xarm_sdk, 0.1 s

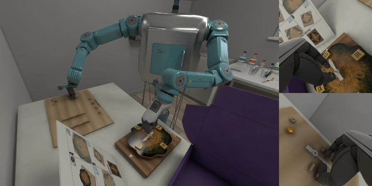R 336 -572 804, -2 -2 -100, -57 -82 3, 8, tips 18 30 106, 18 64 108, 6 43 74. L 558 -13 896, -12 7 -99, -85 51 14, 5, tips 16 -32 125, 16 -62 126, 6 -43 74. Base. Camera 953 16 1288, -85 -18 -50, -24 97 5
right.set_servo_cartesian([336.2, -571.9, 803.9, 178.3, 0.1, -34.9])
right.set_gripper_position(72)
right.move_thumb(17.6, 30.4, 105.8)
right.move_index(18.0, 63.8, 107.5)
right.move_middle(5.8, 43.1, 73.8)
left.set_servo_cartesian([557.6, -13.2, 895.6, 172.0, -0.2, -121.2])
left.set_gripper_position(48)
left.move_thumb(15.6, -32.1, 124.8)
left.move_index(15.7, -61.5, 125.7)
left.move_middle(6.4, -43.5, 74.5)
base.move(0.0, 0.0, 0.0)

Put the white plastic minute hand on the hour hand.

right.set_servo_cartesian([336.2, -571.8, 802.9, 178.4, 0.1, -34.8])
right.set_gripper_position(67)
right.move_thumb(17.6, 31.5, 106.5)
right.move_index(17.4, 62.3, 107.6)
right.move_middle(6.2, 43.2, 73.6)
left.set_servo_cartesian([557.3, -13.3, 895.6, 171.9, -0.2, -121.2])
left.set_gripper_position(50)
left.move_thumb(15.6, -32.3, 124.8)
left.move_index(15.6, -61.8, 125.5)
left.move_middle(6.3, -43.5, 74.5)
base.move(0.0, -0.1, 0.0)
